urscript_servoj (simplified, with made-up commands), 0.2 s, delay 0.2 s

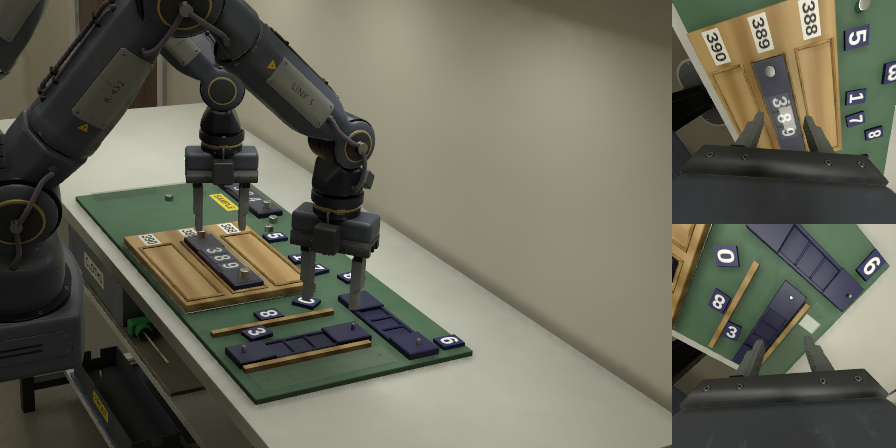R joints 10 29 -1 101 -26 49 -36, 457 -307 96, 0 0 -100, 67 -74 0, 56. L joints -49 48 -28 101 5 44 95, 428 9 90, 0 0 -100, 94 -33 0, 57. Torso joints 469. Base. Camera -213 -1474 726, 46 81 -36, 88 -48 6
right: servoj([0.1832, 0.5110, -0.0146, 1.7628, -0.4547, 0.8520, -0.6299])
right: rq_move(124)
left: servoj([-0.8522, 0.8409, -0.4953, 1.7546, 0.0808, 0.7741, 1.6514])
left: rq_move(124)
set_torso([0.469])
set_base([0.000, 0.000, 0.0000])

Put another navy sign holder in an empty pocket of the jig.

right: servoj([0.1159, 0.7452, 0.1075, 1.4913, -0.5259, 0.9625, -0.9312])
left: servoj([-0.6359, 0.6911, -0.4749, 1.8779, -0.0677, 0.7188, 1.2338])
set_base([0.000, 0.000, -0.0002])
